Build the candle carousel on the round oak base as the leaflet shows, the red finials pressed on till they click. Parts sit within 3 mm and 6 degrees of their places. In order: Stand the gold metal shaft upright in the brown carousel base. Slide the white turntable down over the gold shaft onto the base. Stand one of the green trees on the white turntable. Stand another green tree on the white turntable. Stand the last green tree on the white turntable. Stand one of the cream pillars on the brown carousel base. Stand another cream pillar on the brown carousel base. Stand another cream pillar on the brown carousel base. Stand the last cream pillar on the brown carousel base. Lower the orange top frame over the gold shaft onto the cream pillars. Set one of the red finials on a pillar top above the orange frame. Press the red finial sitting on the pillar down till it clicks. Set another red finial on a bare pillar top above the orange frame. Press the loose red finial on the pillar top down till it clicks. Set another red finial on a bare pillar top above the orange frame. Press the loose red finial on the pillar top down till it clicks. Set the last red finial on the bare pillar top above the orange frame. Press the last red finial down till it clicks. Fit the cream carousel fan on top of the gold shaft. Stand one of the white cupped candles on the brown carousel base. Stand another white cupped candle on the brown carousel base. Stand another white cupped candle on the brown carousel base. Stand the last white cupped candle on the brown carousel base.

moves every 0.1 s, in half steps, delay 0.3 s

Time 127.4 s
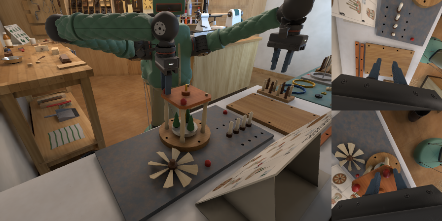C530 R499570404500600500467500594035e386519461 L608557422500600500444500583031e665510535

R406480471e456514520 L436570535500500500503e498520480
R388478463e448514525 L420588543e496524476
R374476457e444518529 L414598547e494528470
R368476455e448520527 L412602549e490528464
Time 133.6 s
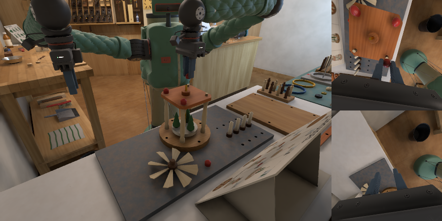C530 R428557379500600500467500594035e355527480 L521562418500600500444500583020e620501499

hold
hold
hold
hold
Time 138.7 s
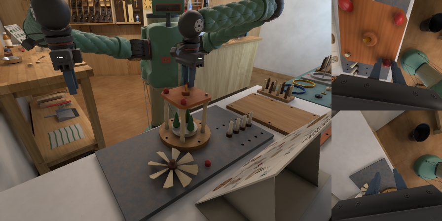C530 R428557378500600500467500594035e355527480 L521570418500600500444500583028e620504498

hold
hold
hold
L502494502
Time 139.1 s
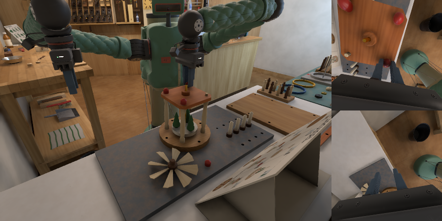C530 R428557379500600500467500594035e355527480 L521570418500600500444500583020e620504497

L502490502
hold
hold
hold
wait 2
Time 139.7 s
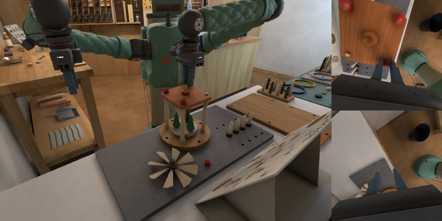C530 R427557379500600500467500594035e355527480 L521569418500600500444500583020e620504498

L502500504
L502504504500500500515
hold
hold
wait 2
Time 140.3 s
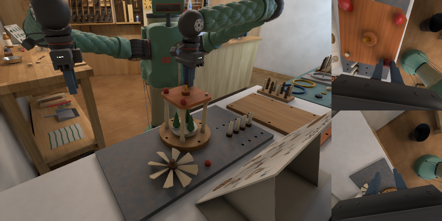C530 R427557379500600500467500594035e355527480 L521570418500600500444500583020e620504497

hold
hold
hold
hold
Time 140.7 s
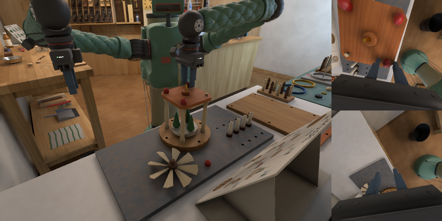C530 R428557379500600500467500594035e355527480 L521570418500600500444500583035e620504497

hold
L502482496498498500500e484498492
L506464484498494500500e478492492
L510446462500488500500e470496486
L515440438500484500500e460502478
L519450416500482500500e448510469
L523468404500482500500e440520461
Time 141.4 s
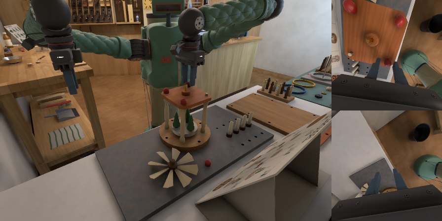C530 R427557379500600500467500594035e355527480 L521566416500600500441500581035e618502498

L527492394500480500500e434534453
L527514392498478500500e429546447
L527542392498478500500e427562441
L525564398498478500500e427572441
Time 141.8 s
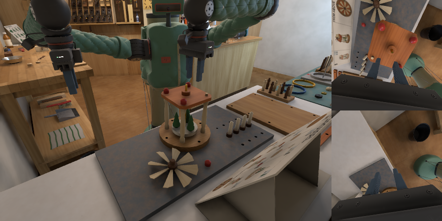C530 R427557379500600500467500594035e355527480 L525557398500600501431499573035e608503492

L521586412498478500500e433582443
L519600428498478500500e441586449
L517614440498478498500e446592453
L513616448496478498500e448590457
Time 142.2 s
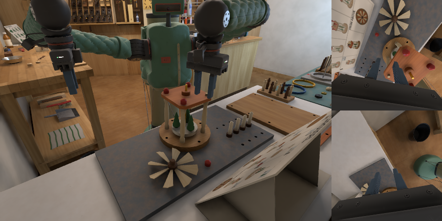C530 R428557379500600500467500594035e355527480 L530567375499600501421499561035e597514483

L510608460496482500500e454586460
L508594470498486500500e458582468
L506572484e466568476
L502552496e474554484
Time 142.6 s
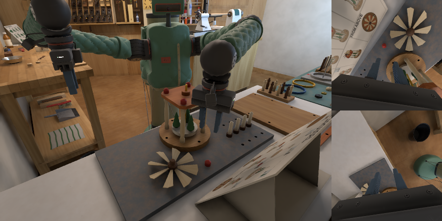C530 R428557379500600500467500594035e355527480 L533590362500600501412500548035e590529476

L502528502e478540488
L502516504e476532488
L502504504
L500500504
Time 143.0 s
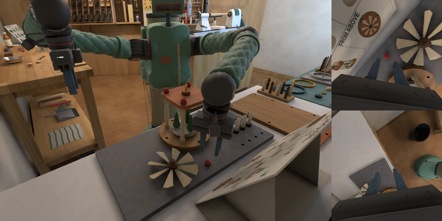C530 R428557379500600500467500594035e355527480 L534605359500600500410500544035e589536474

hold
hold
hold
L502514504500498500500
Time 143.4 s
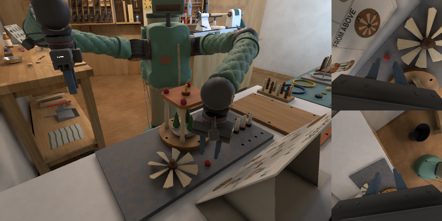C530 R427557379500600500467500594035e355527480 L534606359500600500410500544035e589536474

L502530504
L502538504
L502532502
L500524502498500500500
L500514504
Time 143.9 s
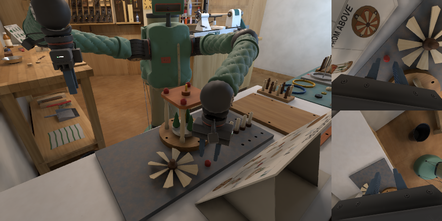C530 R427557379500600500467500594035e355527480 L534611359500600500410500543035e590539473

L502502504
hold
L502498502500500500465
hold
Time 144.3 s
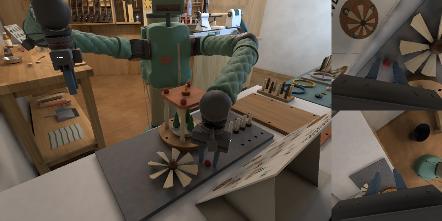C530 R427557379500600500467500594035e355527480 L534616359500600500410500543035e590541473

hold
hold
hold
hold
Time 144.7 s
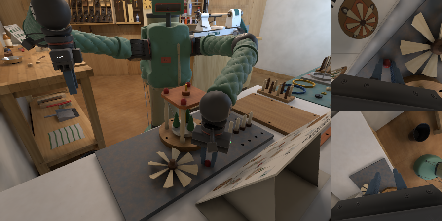C530 R427557379500600500467500594035e355527480 L534616359500600500410500543020e590542473

L502478504e472508492
L502458506e474494496
L502428514
L502408526
L504384538e506452514
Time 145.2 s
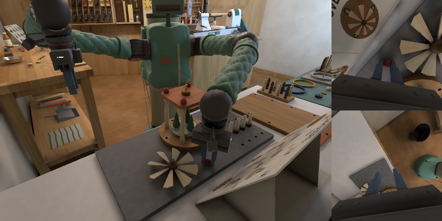C530 R428557379500600500467500594035e355527480 L534612359500600500410500543020e590538473

L504378550e510444518
L503374558e516440524
L505378566e524442528
L505392576e528446530
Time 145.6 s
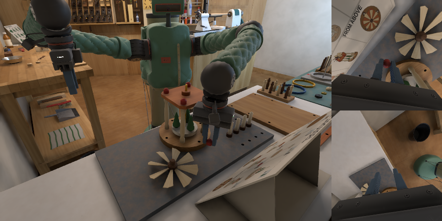C530 R428557379500600500467500594035e355527480 L534591366500600499410501543020e596525478

L505404582e532450534
L505420584e532458534
L505434580e530466530
L505458570e526480522
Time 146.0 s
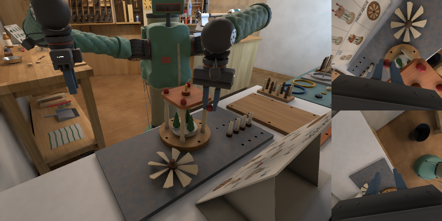C530 R427557379500600500467500594035e355527480 L535568380500600499410501543020e605509488

L505478558e520492514
L502504538e510508500
L500520518e500520488
L500524504e492522482
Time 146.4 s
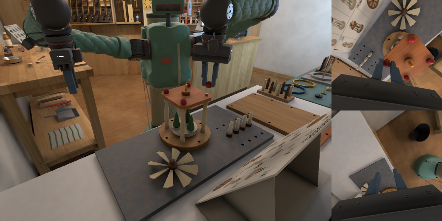C530 R427557379500600500467500594035e355527480 L536559395500600499410501543020e614501496

L502516502
hold
hold
L502496504
